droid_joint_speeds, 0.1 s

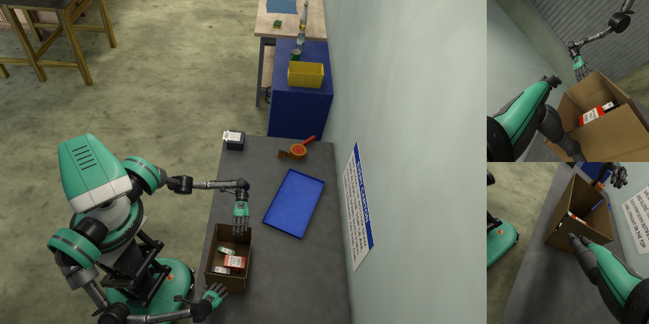R joints 54 22 -40 76 72 -90 -57, 528 -88 944, 0 -12 -99, -2 99 -12, 29, tips 55 104 74, 27 144 97, 4 153 102, -18 145 98, -39 121 88. L joints 19 32 12 88 98 -88 -68, 486 272 999, 21 -54 -81, -29 76 -58, 96, tips 15 36 106, 21 -129 107, 4 -130 108, -13 -131 104, -31 -125 83. Torso joints 313. Base. Camera 825 -468 2457, -26 60 -76, 90 43 3

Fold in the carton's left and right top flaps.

[-0.05, 0.01, -0.01, 0.10, -0.02, 0.02, 0.07, 0.69, 0.000, 0.000, 0.000, 0.000, 0.000, 0.000, 0.000, 0.000, 0.000, 0.000, 0.000, 0.000, 0.000, 0.000, 0.000, 0.05, -0.04, -0.07, 0.00, -0.04, 0.05, 0.02, 0.00, 0.000, 0.000, 0.000, 0.000, 0.000, 0.000, 0.000, 0.000, 0.000, 0.000, 0.000, 0.000, 0.000, 0.000, 0.000, 0.000, 0.000, 0.000, 0.00]
